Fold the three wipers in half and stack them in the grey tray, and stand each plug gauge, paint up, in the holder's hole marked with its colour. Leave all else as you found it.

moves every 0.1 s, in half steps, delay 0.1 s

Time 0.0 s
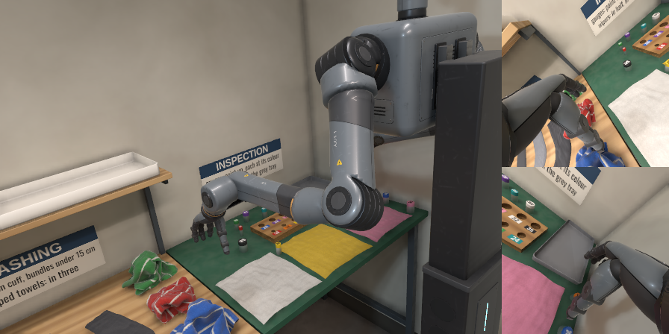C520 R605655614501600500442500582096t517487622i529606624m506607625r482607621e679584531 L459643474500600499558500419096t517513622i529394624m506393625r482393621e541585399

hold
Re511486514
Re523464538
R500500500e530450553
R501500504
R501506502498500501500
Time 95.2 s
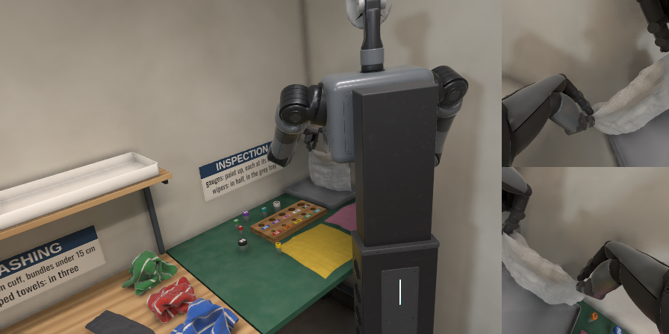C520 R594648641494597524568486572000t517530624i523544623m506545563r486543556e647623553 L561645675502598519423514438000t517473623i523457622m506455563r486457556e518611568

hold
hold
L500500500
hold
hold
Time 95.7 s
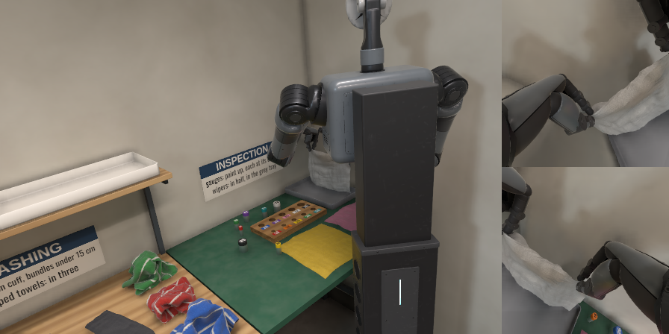C520 R594648641494597524568486572000t517530624i523544623m506545563r486543556e647623553 L561645675502598519423514438000t517473623i523457622m506455563r486457556e518611568

hold
hold
R500504500
R502508499 L500502500
R500516497499500498500 L500504497
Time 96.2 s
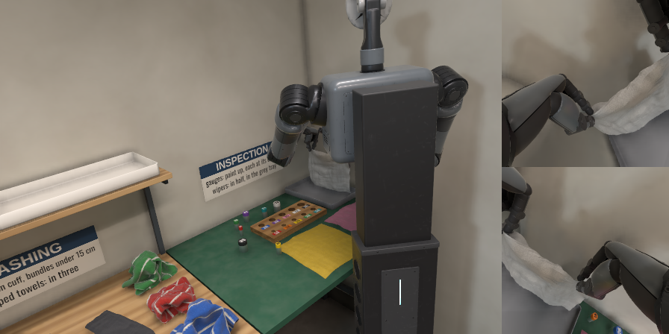C520 R594648641494597524568486572000t517530624i523544623m506545563r486543556e647623553 L561645675502598519423514438000t517473623i523457622m506455563r486457556e518611568

R496522495 L500506497
R491526492 L496510495
R486528488 L492514493
R481524484 L487514490
R477522480e492502496 L483514488
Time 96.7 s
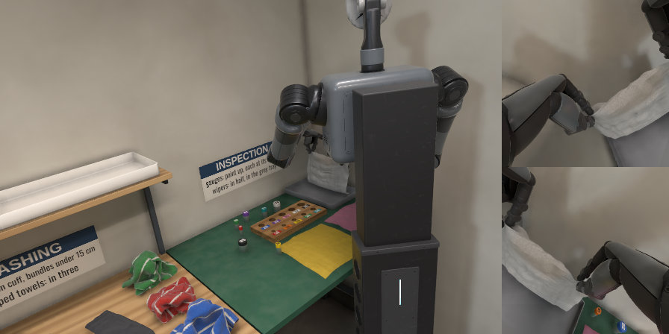C520 R592655639495597523568486572000t517530624i523544623m506545563r486543556e646624552 L560648674502598519423514438000t517473623i523457622m506455563r486457556e517612567

R476520481 L482518486
R476520481 L482520486
R477522482 L482520486
R478524481 L481524484
R478526481 L480526483
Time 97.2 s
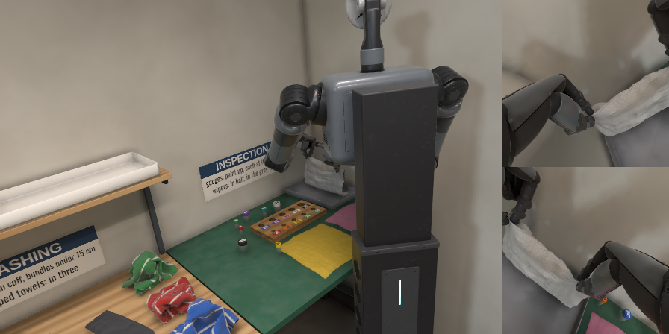C520 R586661634495597524568486572000t517530624i523544623m506545563r486543556e643625550 L555653670502598520423514438000t517473623i523457622m506455563r486457556e515615562

R480526483 L480526483
R480526483 L480524483
R480526483 L480526483
R478524481 L478526484
R478524481 L478526484
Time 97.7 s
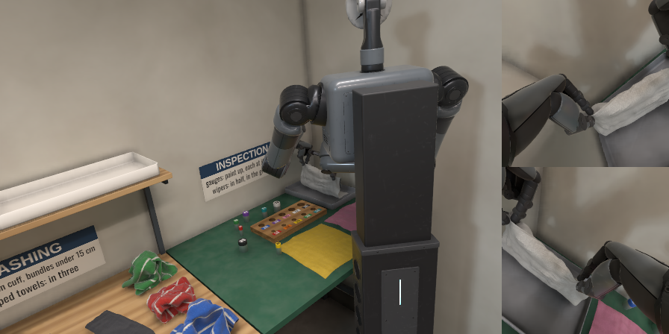C520 R580668629495597524568486572000t517530624i523544623m506545563r486543556e639626548 L550660666502598519423514438000t517473623i523457622m506455563r486457556e512618557

R480524483 L480526483
R480526483 L480528483
R480526483 L480526483
R480526483 L480526483
R480524483 L481524484
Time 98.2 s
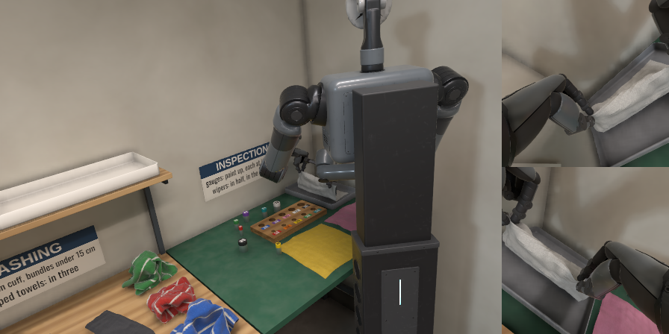C520 R574675625495597524568486572000t517530624i523544623m506545563r486543556e635627546 L544667661502598519423514438000t517473623i523457622m506455563r486457556e509620552

R480524483e487498500 L481526484
R481520484e490496507 L483522488
R486516488e494496509 L487518490
R491512492e497498510 L492512493
R494508495e500496510 L496506495
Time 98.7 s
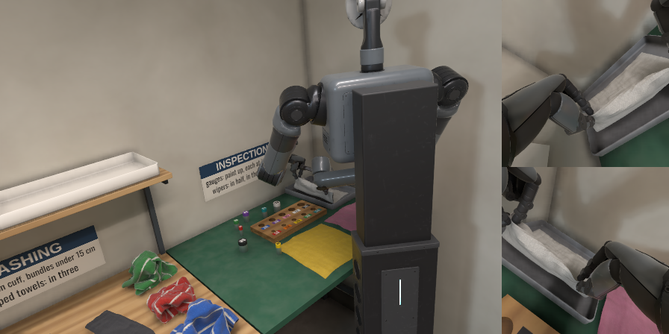C520 R569680621495597524568486572000t517530624i523544623m506545563r486543556e632626546 L540673658502598519423514438000t517473623i523457622m506455563r486457556e507621548

hold
L500500500
hold
hold
R501500502 L502500503
R504500505 L506500505
